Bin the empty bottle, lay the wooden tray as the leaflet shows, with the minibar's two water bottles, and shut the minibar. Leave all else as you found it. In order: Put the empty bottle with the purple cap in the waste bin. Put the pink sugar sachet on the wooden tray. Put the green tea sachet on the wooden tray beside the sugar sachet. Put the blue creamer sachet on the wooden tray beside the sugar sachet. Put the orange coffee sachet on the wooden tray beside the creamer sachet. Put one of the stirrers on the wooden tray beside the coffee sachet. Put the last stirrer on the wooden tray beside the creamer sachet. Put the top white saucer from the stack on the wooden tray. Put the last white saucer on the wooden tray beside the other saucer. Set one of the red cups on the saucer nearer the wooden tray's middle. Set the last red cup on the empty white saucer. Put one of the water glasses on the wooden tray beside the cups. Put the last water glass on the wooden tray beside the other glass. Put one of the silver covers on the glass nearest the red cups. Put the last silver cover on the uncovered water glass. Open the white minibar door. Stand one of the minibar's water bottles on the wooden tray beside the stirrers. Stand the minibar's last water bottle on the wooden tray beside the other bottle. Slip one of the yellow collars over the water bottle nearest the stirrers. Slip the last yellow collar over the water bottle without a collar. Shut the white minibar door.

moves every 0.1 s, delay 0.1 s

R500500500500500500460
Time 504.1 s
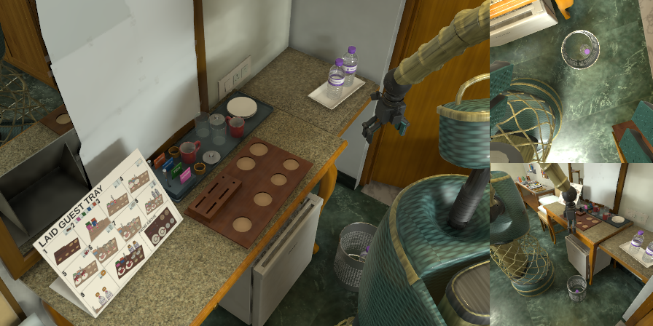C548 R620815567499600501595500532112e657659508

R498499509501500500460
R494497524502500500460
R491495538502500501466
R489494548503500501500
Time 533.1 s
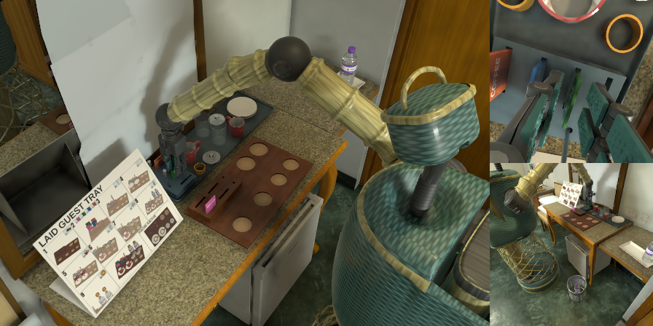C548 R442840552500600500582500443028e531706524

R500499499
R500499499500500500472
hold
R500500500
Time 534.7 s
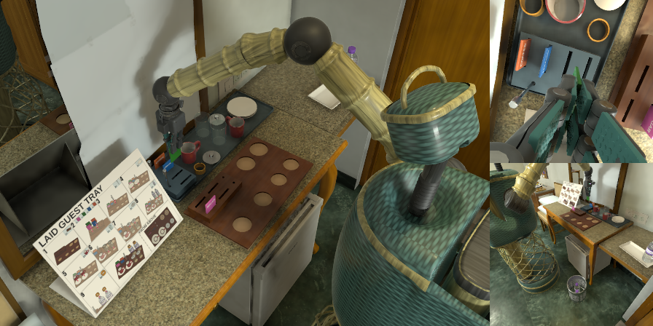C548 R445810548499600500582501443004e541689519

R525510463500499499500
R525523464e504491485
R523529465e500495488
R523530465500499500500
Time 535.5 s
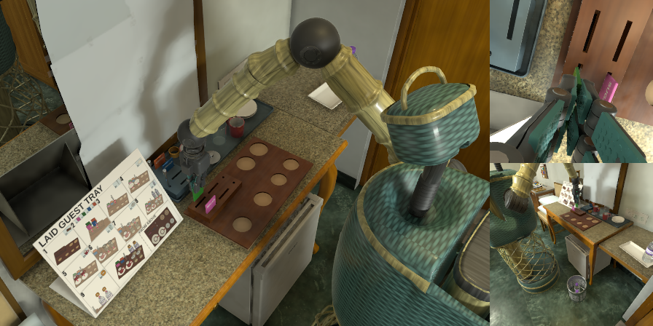C548 R464827520499600500584501446004e543680504

hold
R500500499
R500500500
hold
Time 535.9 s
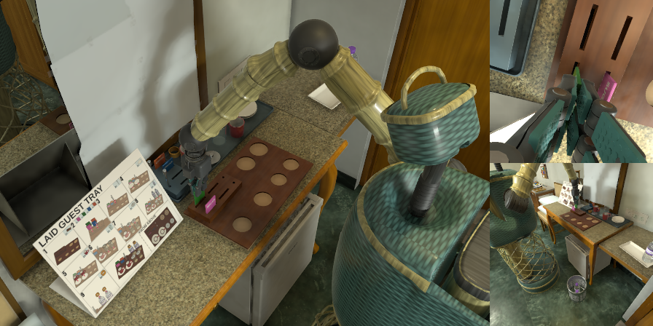C548 R465829519500600500584500446004e542681504

hold
R500503500
R500507501
R500508501
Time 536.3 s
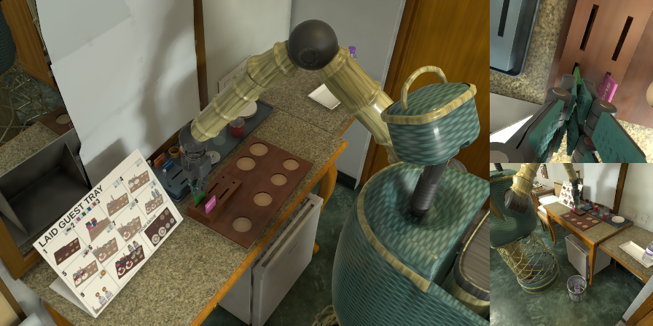C548 R465830519500600500584500446004e542681504

R500507500
R501508499
R501511499
R500513500
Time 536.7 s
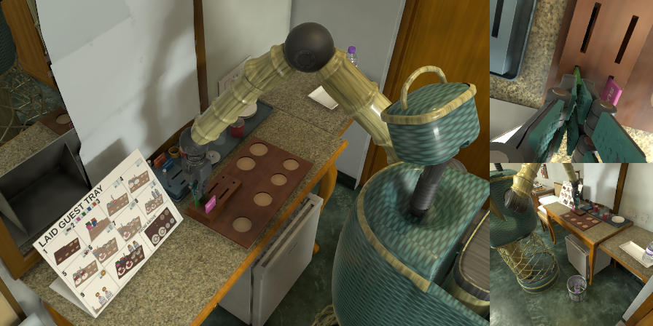C548 R465834519500600500584500446004e540684504

R500513500500500500522
R500507500
R500502500
hold
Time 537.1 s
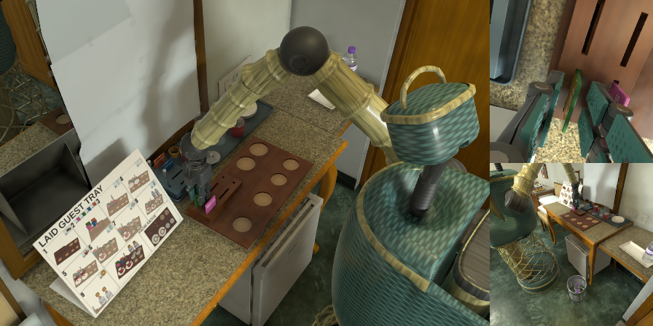C548 R465838519500600500584500446028e538686505

hold
hold
hold
hold
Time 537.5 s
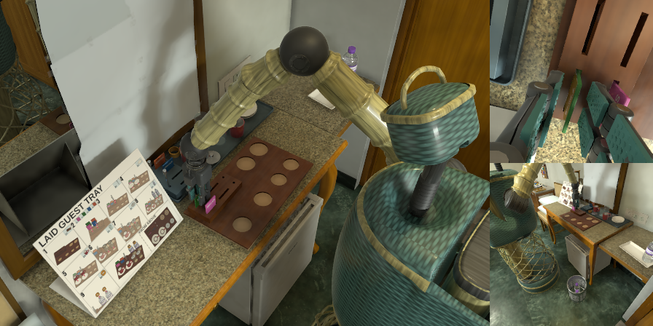C548 R465838519500600500584500446028e538687504

R500484500e509491501
R498469503e516484501
R488465515e512489506
R477471528500501500500e504500513
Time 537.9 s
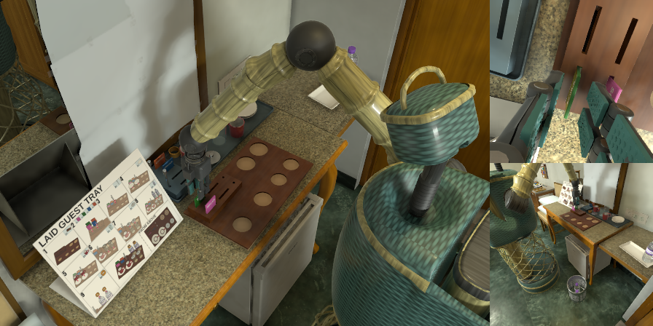C548 R464830520499600500584500446028e541683505

R469478538e499509519
R468483541500501499500e495516521
R468488541e490521521
R467494541500501501500e487525521
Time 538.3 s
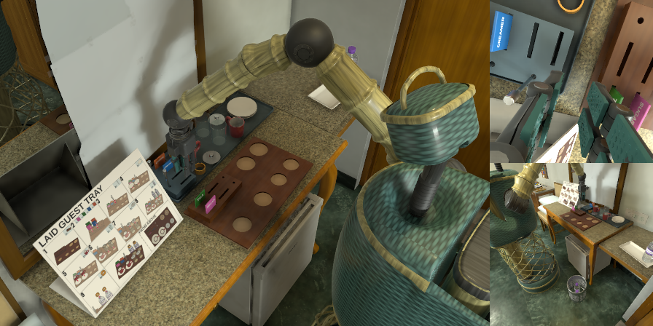C548 R451820537500600500583500445028e541686512

R467504540500501501500e484531521
R469512539501501500500e482536521
R476515529e485532516
R485515519501501501500e489523510
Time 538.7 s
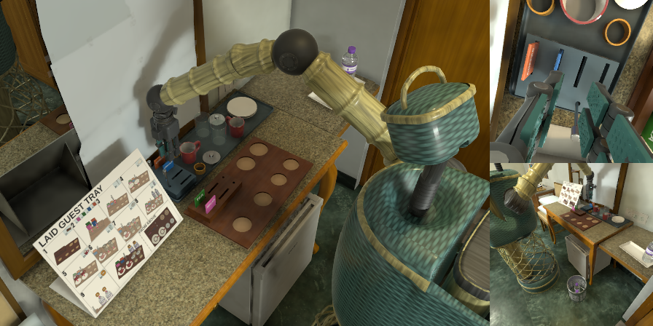C548 R437822554501600500582499443028e534699522

R493509509e494512504
hold
hold
hold
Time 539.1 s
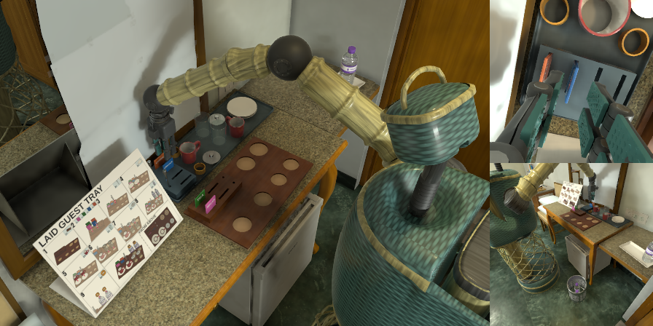C548 R434825558500600500582500443028e531706525

hold
R500502500
R500512500
R500524500500499500500
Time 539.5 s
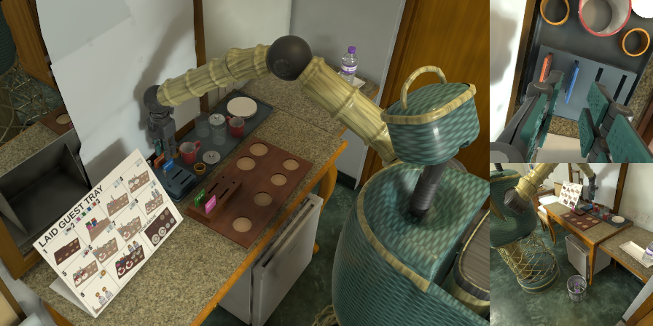C548 R434826558500600500582500443028e531706525

R500527499
R500523499
R500519499
R500516500
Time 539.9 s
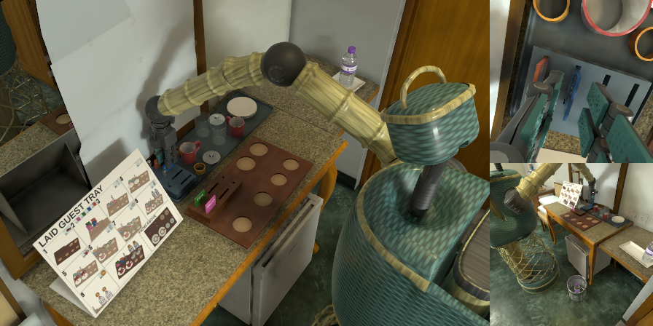C548 R434837558500600500582500443028e528712526

R500510500
R500503500
hold
R500499500500500500472
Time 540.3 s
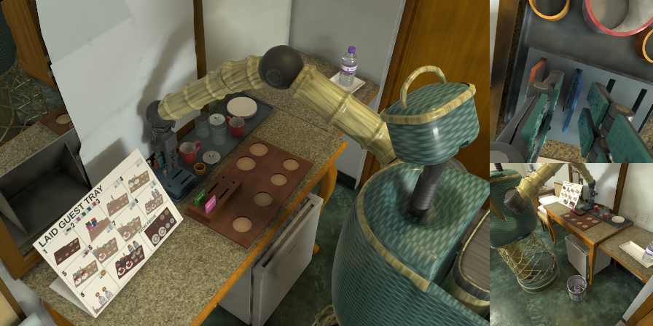C548 R434841558500600500582500443028e527714526

hold
hold
hold
hold
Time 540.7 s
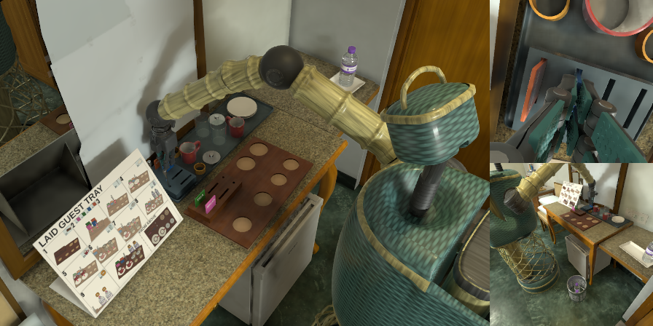C548 R434841558500600500582500443004e527715526

hold
hold
hold
hold
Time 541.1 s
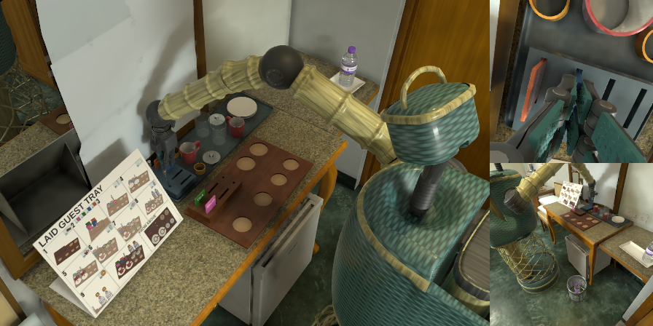C548 R434841558500600500582500443004e527715526

R500487500
R501474500
R506465497
R513465492e517470496
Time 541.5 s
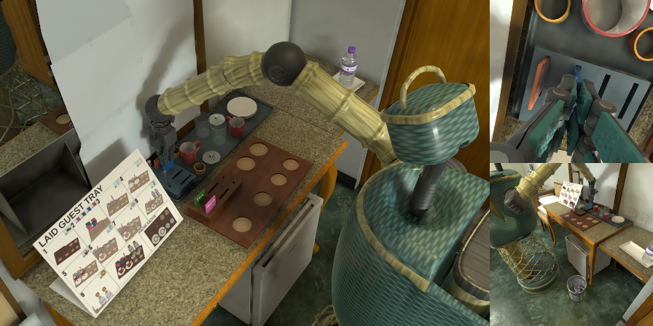C548 R434833558500600500582500443004e529711525

R526473484
R538481477
R544485474499499500500
R544486474
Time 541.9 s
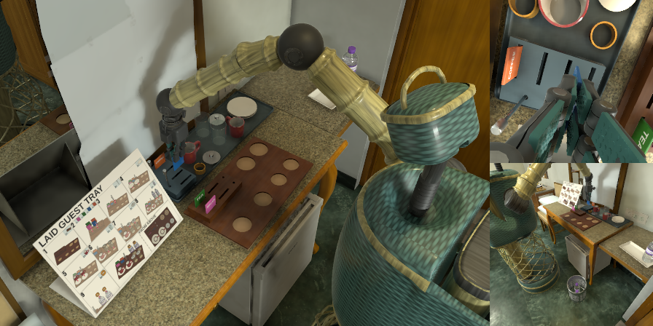C548 R447822550499600501583501444004e537695521

R544487474500499499500e527465487
R544487473
R544490473
R544497474499499499500
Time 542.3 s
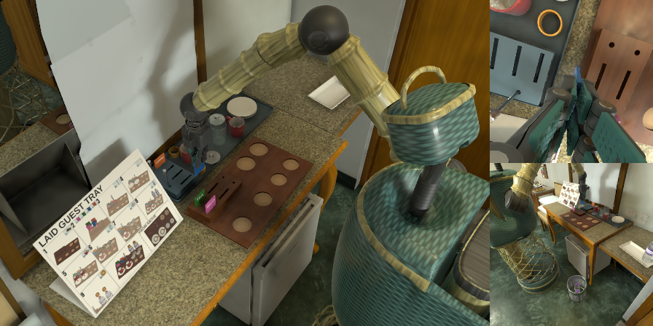C548 R467817539499600501583501445004e550679515

R539514477
R531529482e499500499
R520531488e493507502
R511523493e492508502
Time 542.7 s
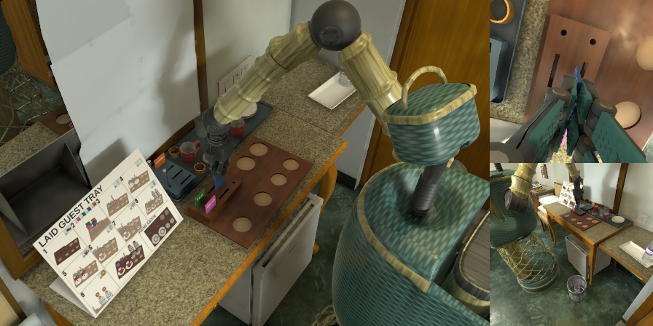C548 R482825530499600500584501446004e555672510

R505512496
hold
hold
hold
hold
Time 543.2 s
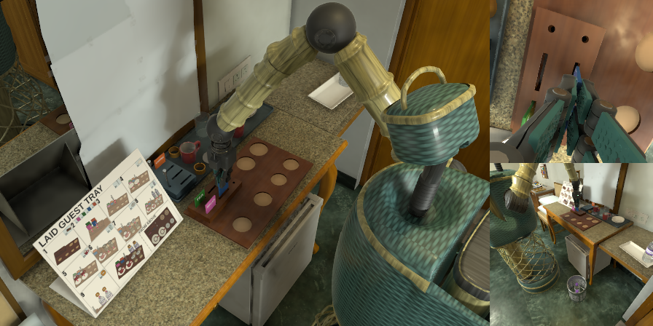C548 R484829528500600500584500446004e553675511

R500503500
R500507500
R500508500
R500506500
R500508499
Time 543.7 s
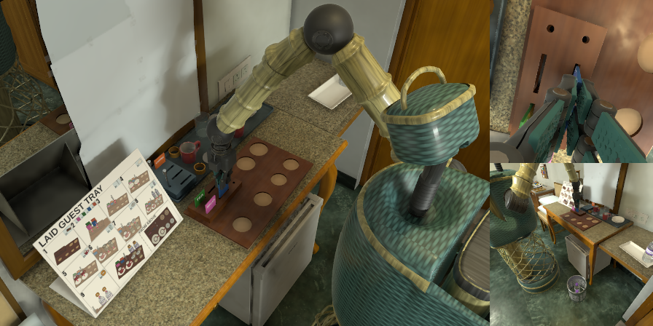C548 R484832528500600500584500446004e551676511

R500512499
R500514500
R500512501500500500522
R500506500
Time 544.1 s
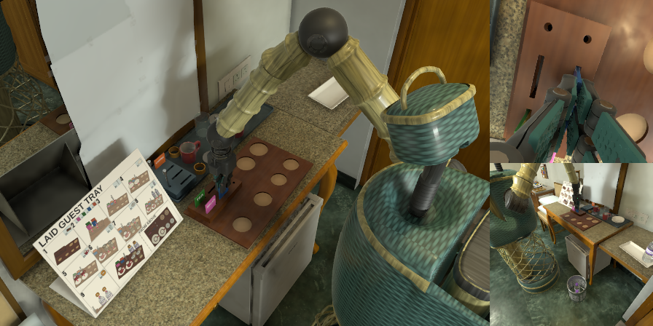C548 R484837528500600500584500446004e548679512

hold
hold
R500500500
hold
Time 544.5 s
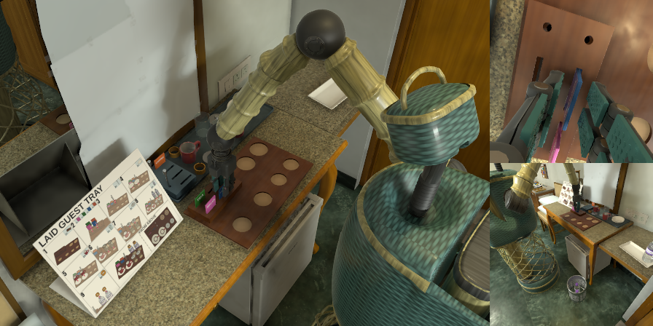C548 R484838528500600500584500446028e547680512

hold
hold
R500484500
R497470502
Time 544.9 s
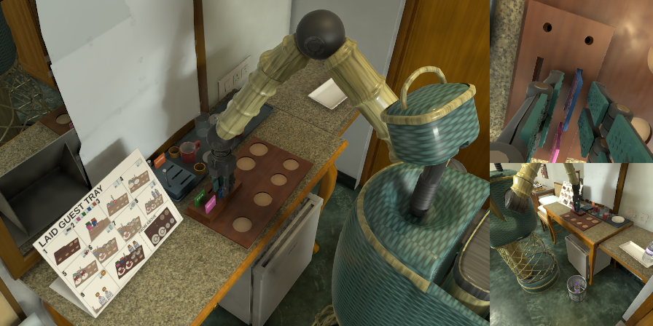C548 R484838528500600500584500446028e547680512

R481472511e508493503
R464486522501501501500e494509511
R454496529
R452498529501501501500
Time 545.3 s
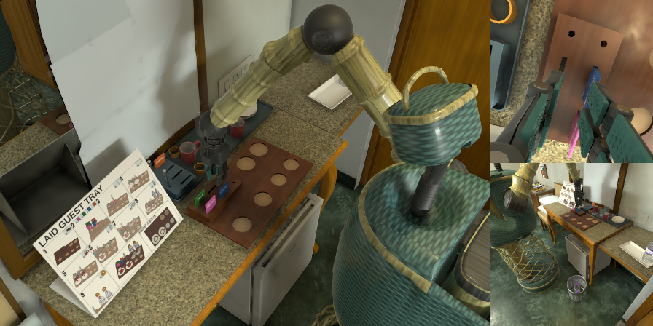C548 R476828533499600501584501445028e550678513

R453497528501501502500
R453497527501500502500e482526513
R452499529502500502500e482529513
R452499529502501502500
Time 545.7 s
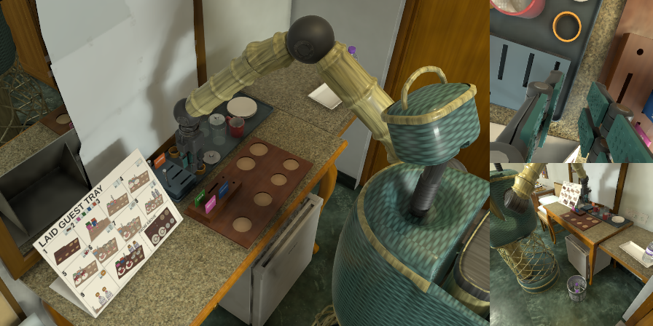C548 R455826546498600501583503444028e541689518

R453498528501501503500
R455497527501501503500
R464499522
R474500515
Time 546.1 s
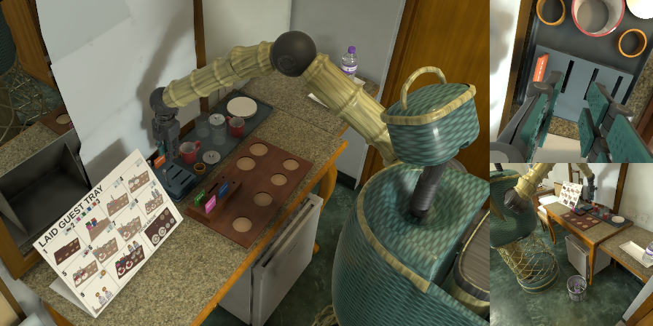C548 R435825558495600503582505443028e533703523

R487499507502500501500
R496499501
hold
R500500500500500501500
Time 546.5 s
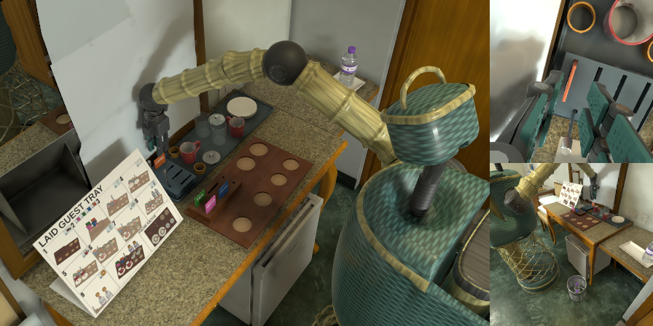C548 R427825562495600504582507443028e529710524

hold
R501502500
R501513500501500501500
R501524501502500502500
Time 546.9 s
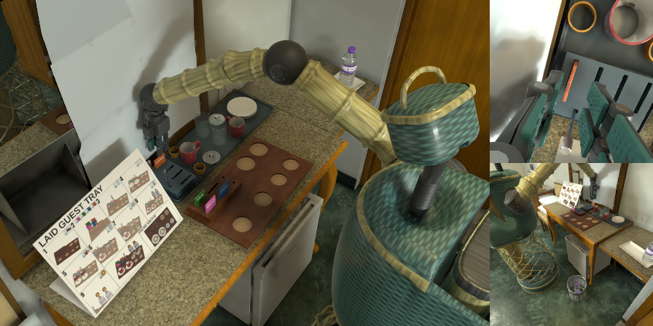C548 R428826562494600504582507443028e529709524

R500527501501500502500e496511505
R500523501e497511506
R500519501e496511504
R498517500e496511502
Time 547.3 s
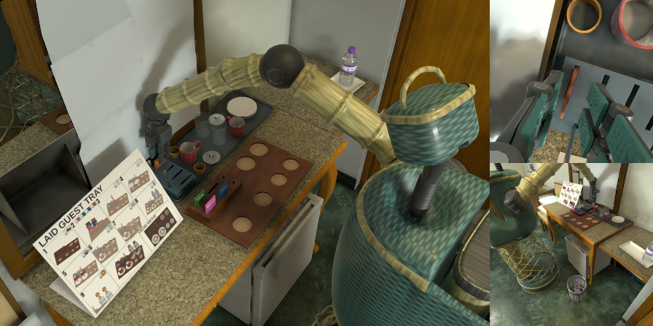C548 R428836563492600506582510443028e527714526

R498509500
R500503500
hold
R501499500501500500472
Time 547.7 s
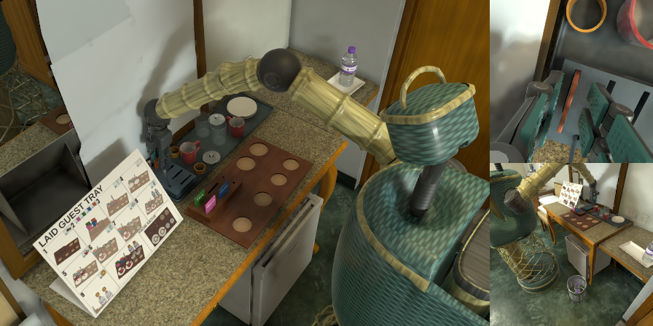C548 R427841563492599506582510443028e526717526

R500500500
hold
hold
hold
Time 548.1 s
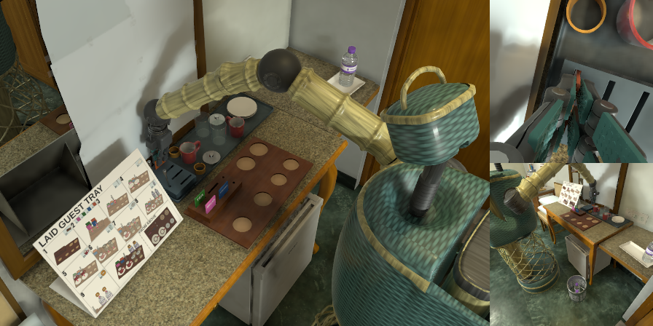C548 R427841563492599506582511443003e526717526

hold
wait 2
R501487499
R503474498
R509466495499500500500
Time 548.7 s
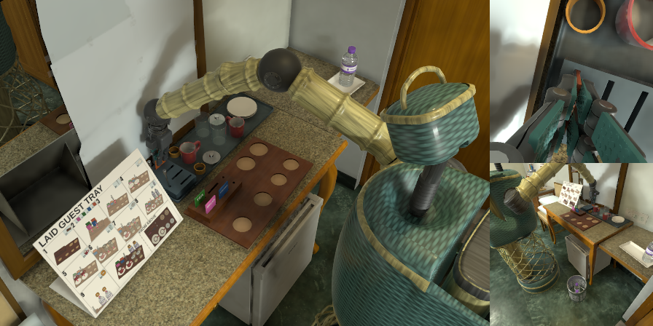C548 R427839563492599506582511443004e526716525

R516468490
R528480483499499498500
R540492475498499497500e520466493
R545498472498499497500e521468494
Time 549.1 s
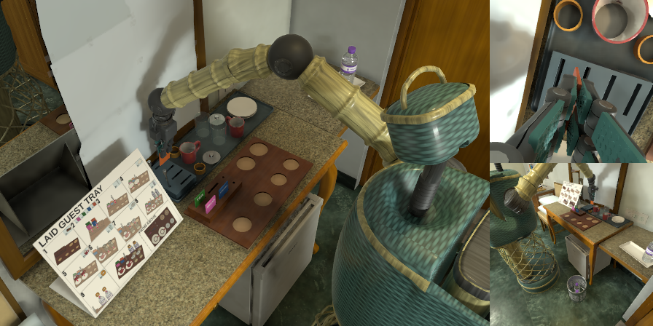C548 R435827559492600505582510444004e533702522

R546498472498499497500e520470492
R546498472498499497500
R545498472498499497500
R546500472498499496500
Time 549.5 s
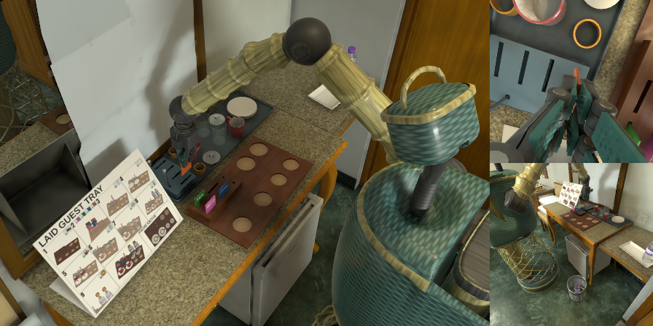C548 R455826547495600503583506445004e542688518

R543502474498499496500e516481493
R532507480
R519510488498500498500
R508508495
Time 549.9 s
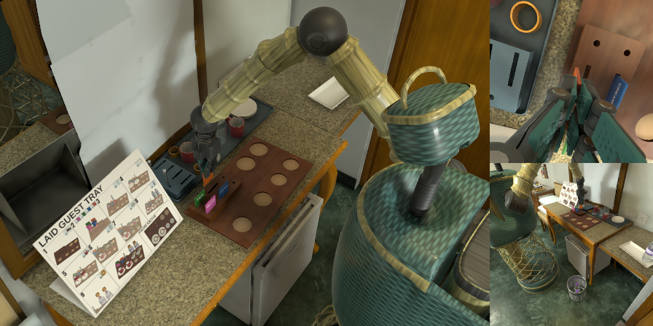C548 R473827536499600501584502446004e549679514

R502503499
hold
hold
R500504500
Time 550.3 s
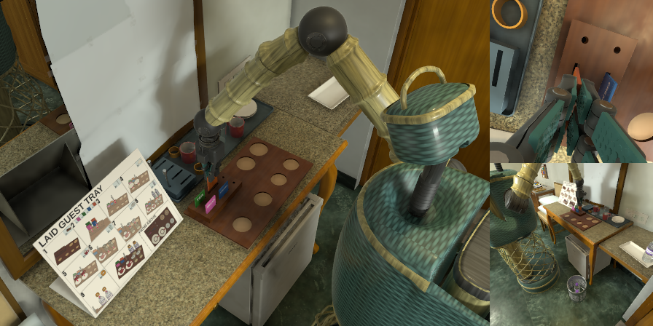C548 R475829535500600500584500446004e549679515

R500508500
R500508500
R500506500
R500508499
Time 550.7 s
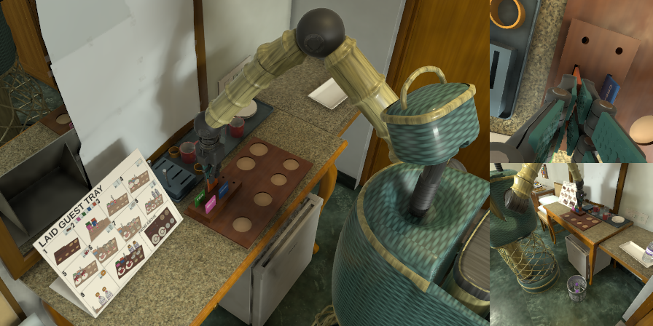C548 R475832535500600500584500446004e547681515

R500511499
R500513500
R500513500500500500522
hold
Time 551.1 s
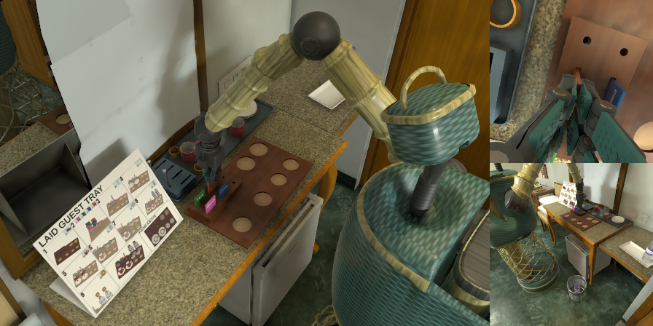C548 R475836535500600500584500446004e545683515

R500502500
hold
hold
hold
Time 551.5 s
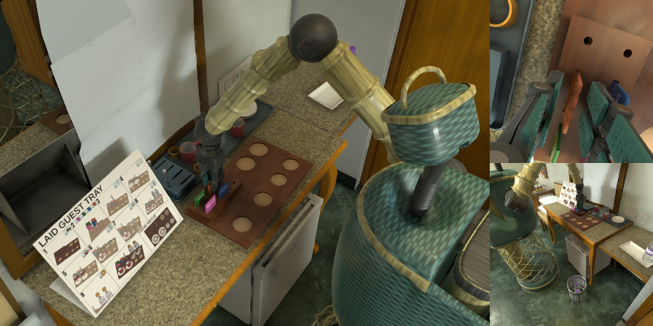C548 R475838535500600500584500446028e544685516

hold
hold
R500487500
R498474500500499500503
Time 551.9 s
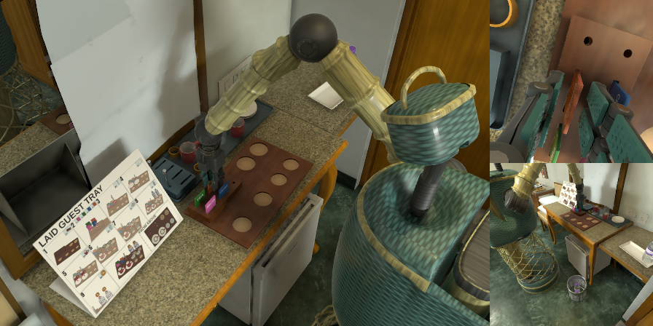C548 R475838535500600500584500446028e544685516

R487469501500495500500
R474472503500491499500e503499504
R463478506500487498500e495508508
R458482507500485497500e489515509
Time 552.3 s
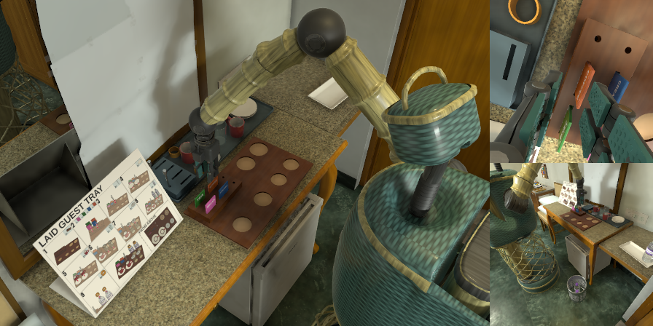C548 R469826535500600500588500452031e547681515

R457485506500485497500e485520508
R456487506500485498500e483523507
R457490506500485499500e482525507
R459492506500485499500e481526506
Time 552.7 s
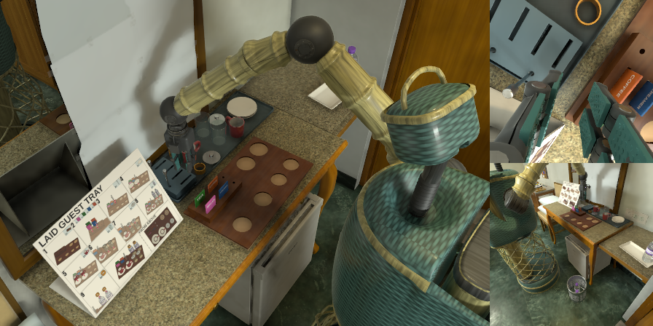C548 R450819538505600501596495473031e541689519

R468494504500488499500e484522504
R478496503501492499500e489516502
R489498502e494508501
Re498502500
